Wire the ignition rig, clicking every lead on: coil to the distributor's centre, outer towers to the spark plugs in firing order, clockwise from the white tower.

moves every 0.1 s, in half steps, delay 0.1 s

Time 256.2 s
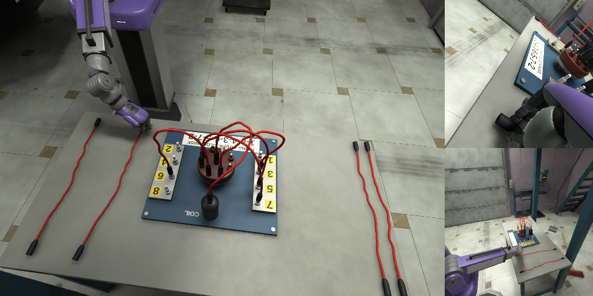C555 R429702417495600501596506474009t516535621i523560622m508558622r492528567l484530558e398642443

R565440539489504501500
R584446544486504505500r500500497
R591450541489504512500
R590450537492506517500
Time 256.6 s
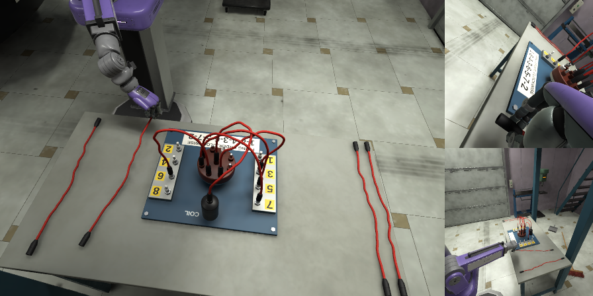C555 R442689424492600494595506471009t516535621i523560622m508558622r492528565l483531557e409631454

R579454530489508520500
R567458527486510523500
R557462527480514524500
R555464526476516521500
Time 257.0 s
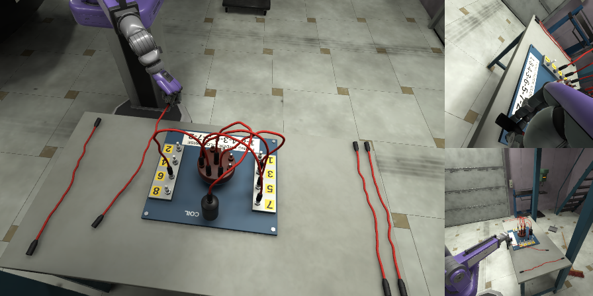C555 R460678431474595485591519463009t516535621i523560622m508558622r492528564l483531557e434620467

R550466525471514518500
R548466524468514515500
R547466526464512512500
R549464527463508509500
